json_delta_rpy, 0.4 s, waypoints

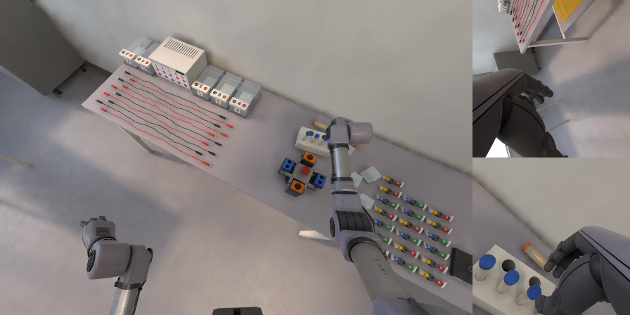R 610 -448 169, 0 0 -100, 93 -36 0, 34, tips 15 22 124, 23 71 125, 5 71 125, -11 40 66, -27 38 60. L 189 449 262, -34 69 -63, -94 -21 27, 96, tips 15 12 123, 26 -105 124, 5 -106 125, -16 -106 122, -40 -102 103. Base. Camera 216 -2 916, 36 -1 -93, -3 -100 0

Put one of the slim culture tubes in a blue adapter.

{"right": {"position": {"x": 0.0, "y": 0.0, "z": -40.0}, "grip": 0.36, "thumb": {"thumb_x": 0.1, "thumb_y": -0.3, "thumb_z": 0.0}, "index": {"index_x": 0.0, "index_y": 0.5, "index_z": 0.5}, "middle": {"middle_x": 0.0, "middle_y": 0.2, "middle_z": 0.1}, "ring": {"ring_x": 0.0, "ring_y": 0.5, "ring_z": -0.2}, "little": {"little_x": 0.0, "little_y": 0.0, "little_z": 0.1}}, "left": {"position": {"x": 0.0, "y": 0.0, "z": 0.3}}, "base": {"forward": -0.1, "left": 0.3, "turn_left": 0.0}}
